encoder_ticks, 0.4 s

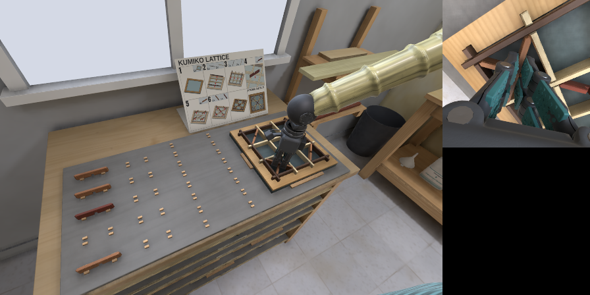R joints 145 55 14 132 -83 -53 17, 524 -351 60, 0 0 -100, 61 -79 -1, 7. Torso joints 651. Base. Camera 268 131 621, 54 -43 -72, -55 -83 8
3703,2677,2204,3548,1101,1447,2239,7,651,0,0,2048

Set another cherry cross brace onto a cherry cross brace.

3684,2678,2207,3545,1085,1455,2246,0,653,0,0,2048
